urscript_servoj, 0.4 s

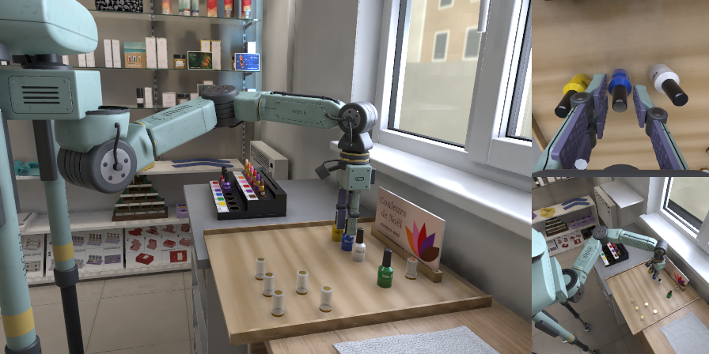R joints -46 105 91 94 -105 -88 -43, 760 -16 71, 0 0 -100, -9 -100 0, 28. Torso joints 610. Base. Camera 390 -801 402, 21 95 -25, 98 -21 2
servoj([-0.8062, 1.8350, 1.5902, 1.6435, -1.8329, -1.5345, -0.7435])
rq_move(195)
set_torso([0.610])
set_base([0.000, 0.000, 0.0000])

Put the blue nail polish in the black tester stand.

rq_move(236)
